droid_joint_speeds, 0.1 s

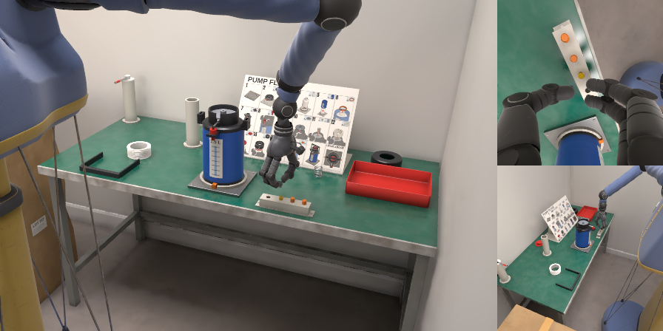R joints 85 71 -124 102 -53 -9 -36, 570 -587 92, -1 0 -100, -90 44 1, 16, tips 0 -20 159, 15 19 161, -15 19 160. Torso joints 871. Base. Camera -837 -968 846, 85 30 -43, 34 -94 2

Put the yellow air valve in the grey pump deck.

[-0.12, 0.02, 0.07, -0.06, 0.05, -0.01, -0.12, 0.89, 0.000, 0.000, 0.000, 0.000, 0.000, 0.000, 0.000, 0.000, 0.000, -0.011, 0.000, 0.000, 0.00]
